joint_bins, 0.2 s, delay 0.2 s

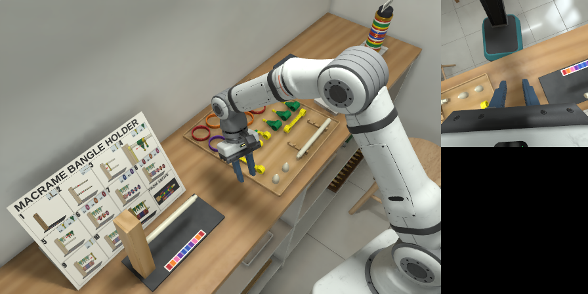R joints -14 36 99 6 69 12, 504 133 151, -42 0 -91, 2 100 -1, 30. Torso joints 518. Base. Camera 15 547 1015, 54 -36 -76, -56 -83 0

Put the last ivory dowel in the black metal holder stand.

135 129 131 108 123 106 70 128 128 128 128
